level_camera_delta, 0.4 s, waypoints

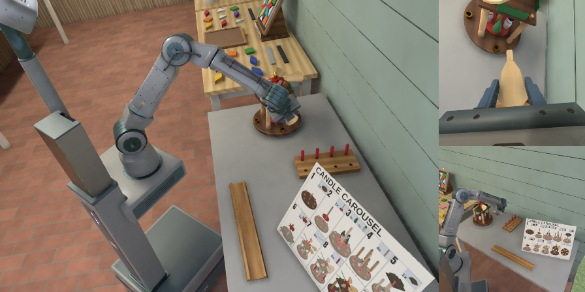R 162 814 1011, 28 81 51, 87 -45 23, 46. Base. Camera 1027, -10 67 73, 99 14 0

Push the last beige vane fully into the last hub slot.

R546464632507447486490 B500500500
